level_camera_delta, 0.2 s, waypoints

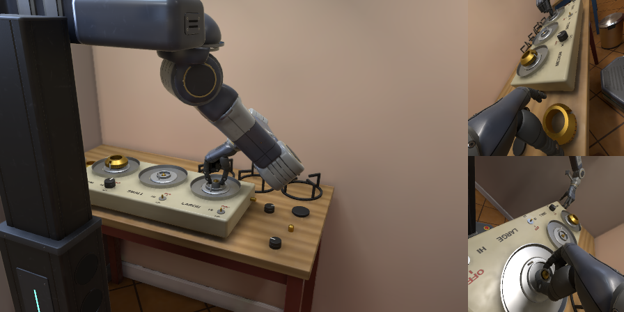R -42 530 1096, 0 100 0, -98 0 18, 12, tips 15 28 124, 15 66 125, 7 45 63, -10 42 56, -22 42 51. L -649 574 1187, 0 100 0, -95 0 -33, 96, tips 15 12 123, 24 -106 124, 6 -106 125, -10 -40 66, -21 -39 60. Base. Camera 637, 1 37 93, 100 -3 0

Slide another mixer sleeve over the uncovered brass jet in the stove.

R500499500500500500488t500508498i501491498m500500500r500501500l500500500 L500506500t500500499i500501500m500500500r500500499l499500499 B500500500
